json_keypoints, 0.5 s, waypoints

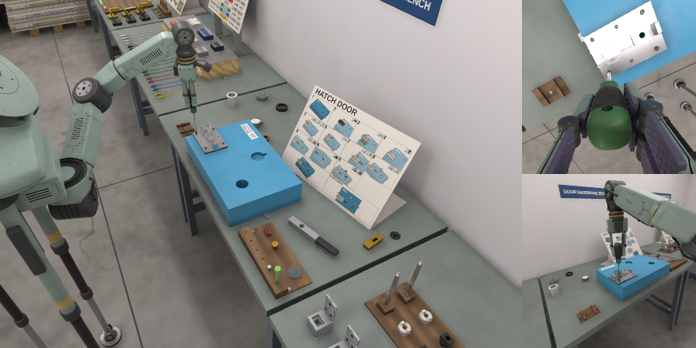R 696 290 261, 0 -1 -100, -46 -89 1, 31. Base. Camera 349 -979 1042, 33 67 -67, 89 -45 0
{"arm": {"points": [696.7, 290.6, 381.1, 708.1, 312.4, 261.0, 684.7, 267.6, 261.3]}, "base": [0.0, 0.0, 0.000]}

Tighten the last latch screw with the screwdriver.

{"arm": {"points": [696.3, 290.5, 379.1, 702.6, 298.9, 259.1, 690.2, 281.8, 259.2]}, "base": [0.1, 0.0, 0.000]}
